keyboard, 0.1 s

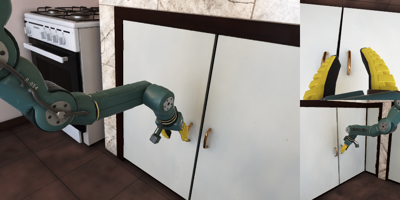R 119 463 694, 34 83 45, -90 16 40, 45. Base. Camera 901, 2 42 91, 100 -5 0

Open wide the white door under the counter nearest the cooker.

> d4 f8 w1 i2 e5 j2 x1
